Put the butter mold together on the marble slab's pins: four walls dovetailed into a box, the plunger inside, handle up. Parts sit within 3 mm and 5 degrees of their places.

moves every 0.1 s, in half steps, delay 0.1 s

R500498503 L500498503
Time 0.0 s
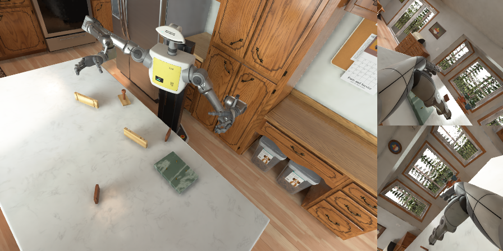C548 R393681499524507403403500476104t509490633i525612635m507613635r489613631e359675623 L571688439402504478479506598104t509510633i525388635m507387635r489387631e624765521

R503502490502496501500t501503501i500497501m500496500r500496500
R509508467504492501500t501507501i500493501m500493500r500493500
R516514445508488503500t502510500i500490500m500490500r500490500
R520520430509482504500t502510500i500490499m500490500r500490500
R528524421511478506500t501509500i500492499m500490500r500490500
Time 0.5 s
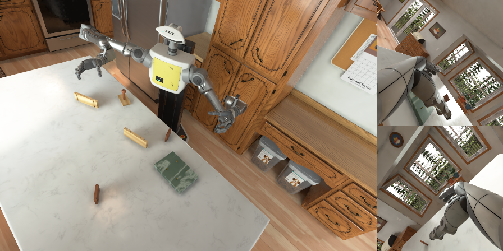C548 R396684490530512405405499469087t510500634i525602636m506603635r489604631e354686614 L571688439402504478479506598104t509510633i525388635m507387635r489387631e625765521

R536526417511478506500t501509500i500491500m500490500r500490500
R540528415511478506500t502510500i500490500m500489500r500490500
R540530415512478507500t502510500i500490500m500489500r500490500
R545532419511476508500t502510500i500490500m500489500r500489500
R548534421510476507500t502510500i500490500m500490500r500489500
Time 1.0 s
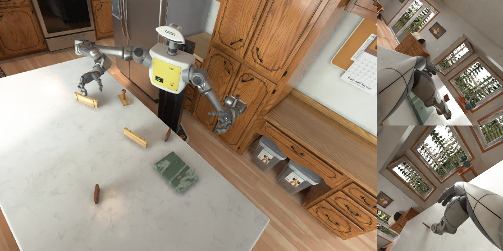C548 R407692467548525416413499450056t513515634i525587635m506586635r489587631e352701589 L571689439402504478479506598104t509510633i525388635m507387635r489387631e625765521

R552538427510478507500t501509500i500495500m500495500r500495500
R557540433510478510500t500502500i500495500m500496500r500496500
R562544439510478510500t500503500
R568546446510478510500e526512427
R572548456509478512500t501509498i500495499m500497499e526512435
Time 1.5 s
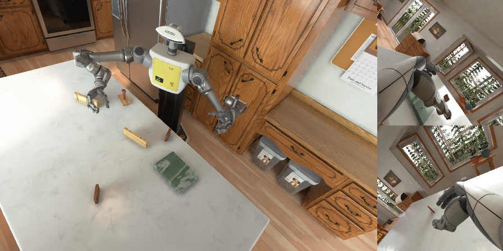C548 R423704448562537431426498433037t514524634i525577635m506577635r489578631e357708567 L571689439402504478479506598104t509510633i525388635m507387635r489387631e625765521

R574550468507476510500t500501500i500499500m500499500e526512442
R576554482507476510500i500501500
R579554494507478510500
R577554507507478510500m500501500
R570556517506480512500t500499500
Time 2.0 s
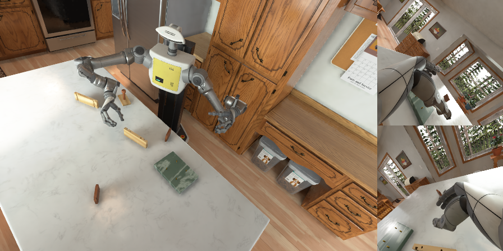C548 R445719442571548448443496418034t514526634i525576635m506576635r489577631e364712552 L571689438402504478479506598104t509510633i525388635m507387635r489387631e625765521

R559552521504482511500
R549548524506482509500
R535544521504486508500
R519540514504490505500
R508530509502492504500
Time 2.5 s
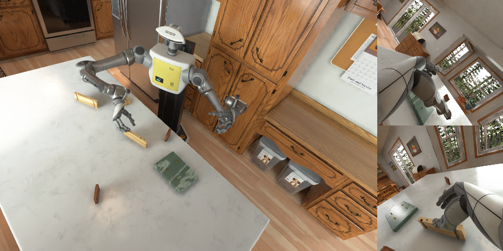C548 R459734447573557463457496410036t514525634i525577635m506577635r489577631e368716546 L571689439402504478479506598104t509510633i525388635m507387635r489387631e625765521

R501512506
hold
hold
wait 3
R496498505
hold
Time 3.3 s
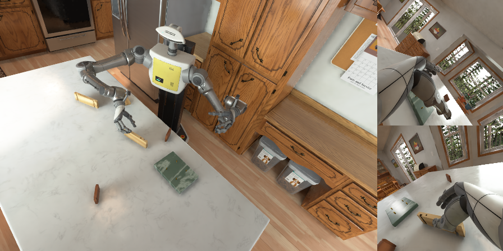C548 R459736448573558464459496409036t514525634i525577635m506577635r489577631e368717546 L571689439402504478479506598104t509510633i525388635m507387635r489387631e625765521

R499496504
hold
hold
R507512498t500502500i500499500m500498500r500498500
R512528494t500503500m500499500
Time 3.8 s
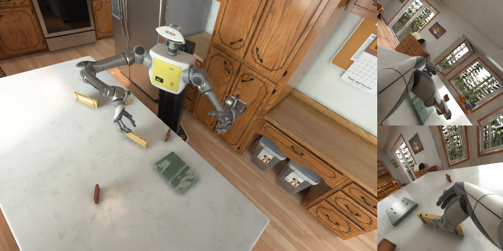C548 R459735448573558464459496409036t514525634i525577635m506577635r489577631e367716547 L571689439402504478479506598104t509510633i525388635m507387635r489387631e625765521

R513540492t501508499i500497500m500498500
R511542496t500499500i500501500m501500500
R506540499t500498500i500499500m500499500
R502536501
R500526503i500499500
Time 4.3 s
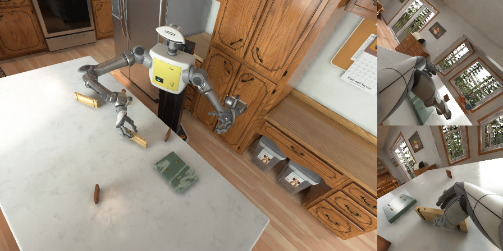C548 R462746446573558464459496409032t515527634i525575635m507575635r489575631e370724545 L571689438402504478479506598104t509510633i525388635m507387635r489387631e625765521

R498516503
hold
hold
hold
Rt501505501i502496500m501496501r500497501
Rt501508500m500495499
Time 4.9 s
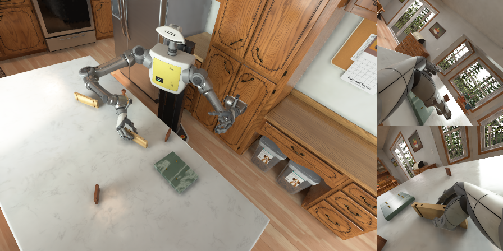C548 R462750446573558464459496409031t515527634i525574635m506574635r489575631e371726546 L571689439402504478479506598104t509510633i525388635m507387635r489387631e625765521

Rt501509500i501496500m500494499r500497501
Rt502510499i500496500m500494498r500496500
Rt502510499i500496500m500494499r500495500
Rt502510498i499495499m500494498r500495499
Rt502512497i499495499m499494498r500494499
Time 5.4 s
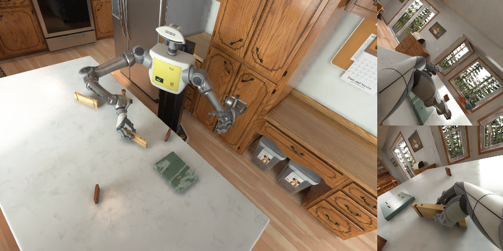C548 R462750446573558464459496409013t516538634i527569635m507567634r489569632e371726546 L571689439402504478479506598104t509510633i525388635m507387635r489387631e625765521

Rt503514496i499495499
hold
Rr500498499
R500500503t503514496r500496499
Rr499495499
R500498503
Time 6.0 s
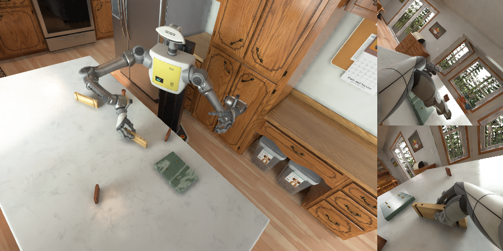C548 R462750446573558464459496409012t517540634i526569636m506566634r489564632e371726546 L571689439402504478479506598104t509510633i525388635m507387635r489387631e625765521

R499492502
R499482502r501499499
R499468502
R499456504r501501499
R499448504r501500499
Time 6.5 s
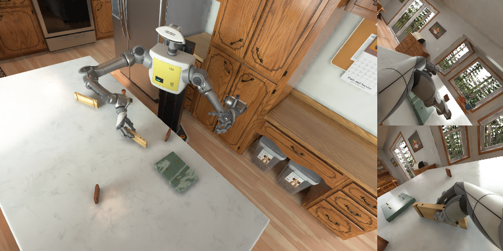C548 R462746446573558464459496409012t517540635i526569636m506566634r489564631e370724545 L571689438402504478479506598104t509510633i525388635m507387635r489387631e625765521

R500448503r501499499
R500466503r500497500
hold
hold
hold
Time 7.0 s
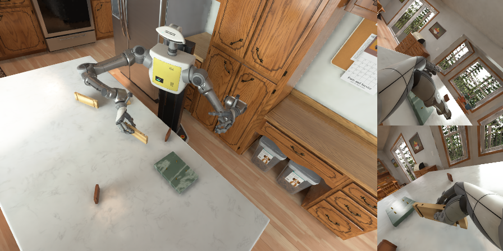C548 R462737446573558464459496409012t517540635i526569636m506566634r489564631e370719544 L571689439402504478479506598104t509510633i525388635m507387635r489387631e625765521

R520492503498502499500
R547484500498504499500
R568480488498506499500
R577480473498506499500
R581478458497506500500
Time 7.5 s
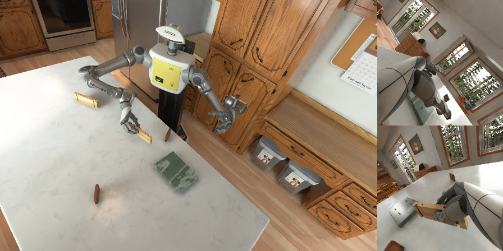C548 R471735445573557462456495410012t517540635i526569636m506566634r489564632e375720537 L571689439402504478479506598104t509510633i525388635m507387635r489387631e625765521

R579480447497508500500
R577480440497510500500
R576482434497510500500
R571486431497508500500
R569488427497508500500
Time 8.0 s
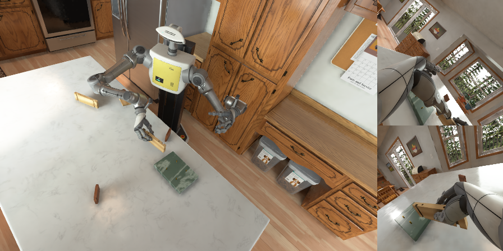C548 R492730429570557456450494413012t517540635i526569636m506566634r489564632e396719518 L571689438402504478479506598104t509510633i525388635m507387635r489387631e625765521

R566490424497510500500
R563492422497510500500
R560496422497508500500e596466461
R556500424497508500500e595444466
R547504433496508499500e590438472
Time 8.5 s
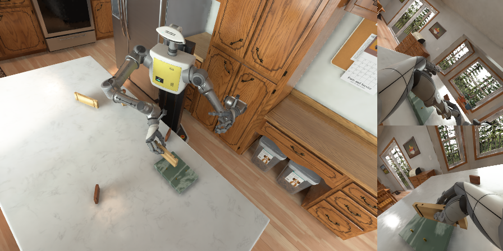C548 R510729408566557451445493417012t517540635i526569636m506566634r489564632e421714506 L571689438402504478479506598104t509510633i525388635m507387635r489387631e625765521

R538508441496508499500e590452479
R526516455497508500500e580476487
R517524470e563488492
R506528485497504500500e537496497
R498522496e521504498
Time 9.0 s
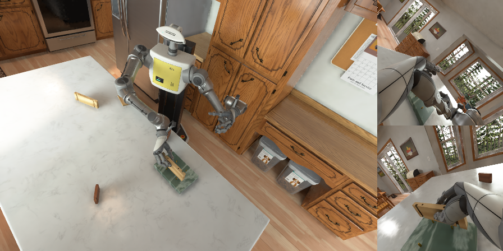C548 R520734393564556447440492420012t517540635i526569636m506566634r489564632e441703501 L572689438402504478479506598104t509510633i525388635m507387635r489387631e625765521

R496512502e510504500
hold
hold
R499498504
hold
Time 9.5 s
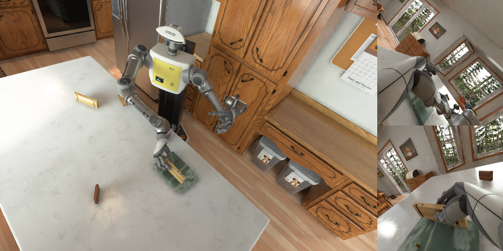C548 R521737392563556446440491421012t517540635i526569636m506566634r489564632e443703501 L571689439402504478479506598104t509510633i525388635m507387635r489387631e625765521

hold
R499500504
R499504504502500501500
R499506504
R499506504
R498510503
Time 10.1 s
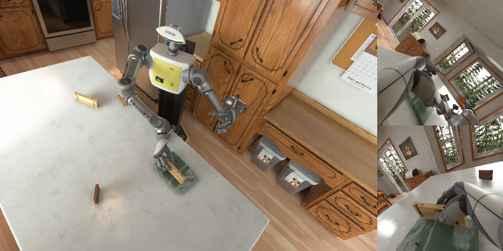C548 R521739392563557446440492421012t517540635i526569636m506566634r489564632e443703501 L571689438402504478479506598104t509510633i525388635m507387635r489387631e625765521

R498512503
R498512503
R498512503
R498510503
R498506503
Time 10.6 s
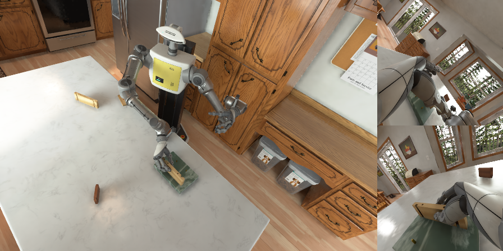C548 R521743392563557446440492421012t517540635i526569636m506566634r489564632e444706501 L571689438402504478479506598104t509510633i525388635m507387635r489387631e625765521

R499502504
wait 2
Rr499499500
Rt502510497i499496499m500496498
Rt501503499i500499499m500499499r500499500
R498498503t500499500i500501500m500501500r501500500
R498496503r501501500
Rt500499500
R499492504i500501500m500501500r500502500
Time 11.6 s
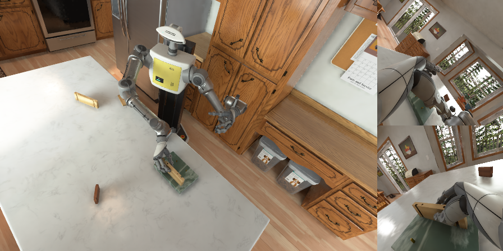C548 R521744392563557446440492421015t516538635i526571636m506568635r489565632e444706501 L571689438402504478479506598104t509510633i525388635m507387635r489387631e625765521

R499490504t500497500i500503500m500503500r500503500
R498482503t499492499i500506499m500507500r500508499
R498472503t498488499i499507499m500510500r500509499
R499458504i499506500m500508501r500508500
R499450504i499502500
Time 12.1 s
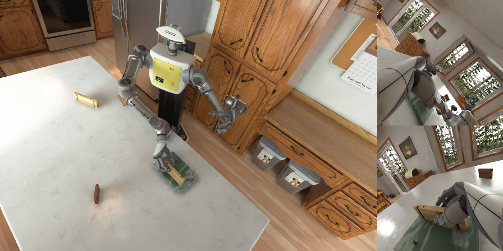C548 R520740392563556446440492421029t515530634i526576635m506575635r489573631e443704501 L571689439402504478479506598104t509510633i525388635m507387635r489387631e625765521

R499456504i499499500m500500501
R499470504i500498500m500498500
R500482503i500498500
hold
hold
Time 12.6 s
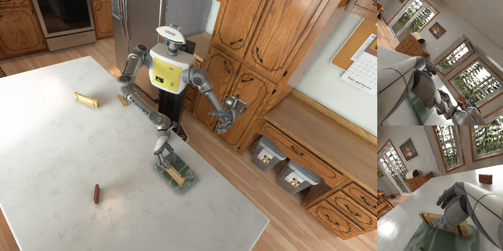C548 R521731392563557446440492421036t514525634i525577635m506577636r489577632e443699501 L571689439402504478479506598104t509510633i525388635m507387635r489387631e625765521

hold
R498494503 L498494503
R498486503e504494501 L498486503e498488499
R498472503e504480501 L499472504e497476500
R498460506e506466499 L499460504e497462500
R498450506e506456499 L499450504e500454497
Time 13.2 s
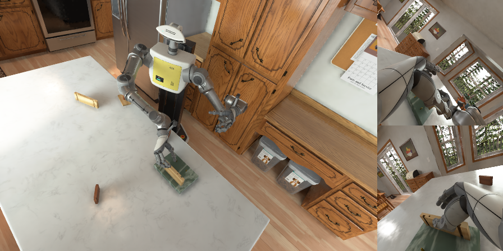C548 R521728392563556446440492421035t514525634i525577635m506577635r489577632e443697501 L571686438402504478479506598104t509510633i525388635m507387635r489387631e625762521

R499442504e507450500 L498442503e503448492
R499446502e507456500 L498446503e502452494
R498454503e507460500 L499454502e500458497
R498458503e506462499 L500458503e498460499
R499456504e506462499 L499456504e498460499
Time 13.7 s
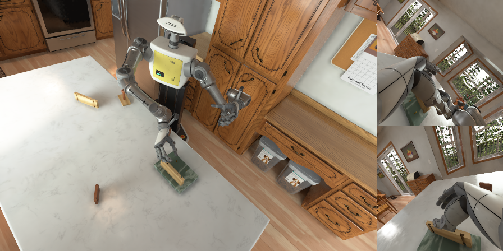C548 R521715392563557446440492421035t514525634i525577635m506577635r489577632e443684501 L571673438402504478479506598104t509510633i525388635m507387635r489387631e625749520

R499456504e507462500 L498456503e498460499
R499458504e507460500 L498456503e498460499
R498460503e507462500 L499458504e498460499
R498458503e506462499 L499458504e498460499
R499456504e506462499 L498456503e498460499
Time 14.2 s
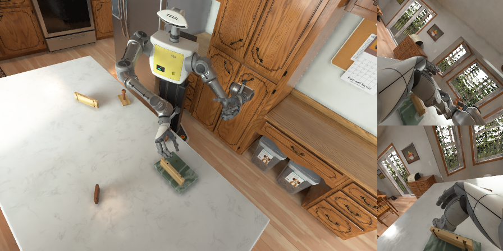C548 R521703392563556446440492421035t514525634i525577635m506577635r489577632e442671501 L572660438402504478479506598104t509510633i525388635m507387635r489387631e625736520

R499454504e507460500 L498456503e498458499
R499458504e507462500 L499458504e497460500
R499468504e507468500 L499468504e494468505
R499480504e507480500 L498480503e495480504
hold
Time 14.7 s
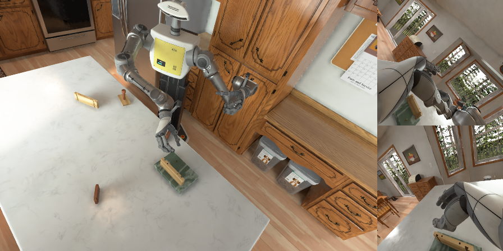C548 R521693392563556446440492421035t514525634i525577635m506577635r489577632e443661501 L571651439402504478479506598104t509510633i525388635m507387635r489387631e625727521

hold
R482500524500498500500
R464502545500496500500
R445506561500496500500
R438508571501494498500
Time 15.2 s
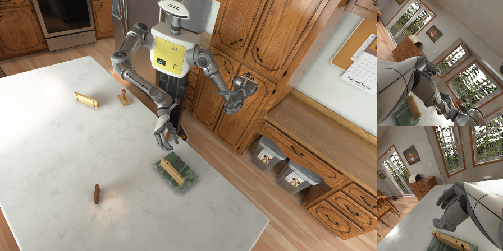C548 R518694396563556447441491420035t514525634i525577635m506577635r489577632e435662502 L572651438402504478479506598104t509510633i525388635m507387635r489387631e625727521

R432512579501492498500
R429514582502492501500
R426514582502492501500
R426514582503492500500
R424514583503492500500
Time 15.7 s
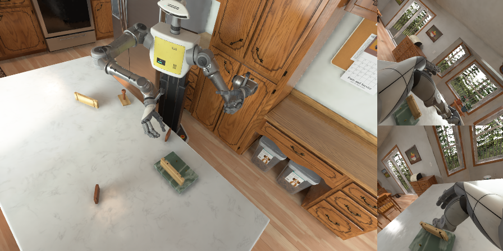C548 R500697416566556450445491417035t514525634i525577635m506577635r489577632e408664510 L571651438402504478479506598104t509510633i525388635m507387635r489387631e625727521

R422514582503492500500
R420514580501492498500
R419514579500492500500
R420514578502492501500
R418514576503492500500
